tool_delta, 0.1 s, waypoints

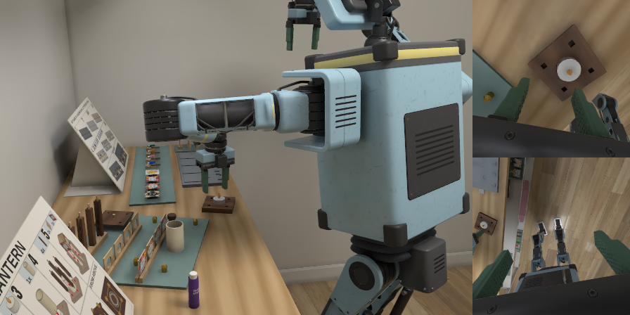R 229 88 1488, 0 100 0, 80 0 60, 110. L -59 498 1208, -1 100 0, 85 1 53, 57. Base. Camera 578, 0 31 95, 100 -1 0

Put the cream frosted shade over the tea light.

R499499499500502500500 L468458493500500501500 B500500500
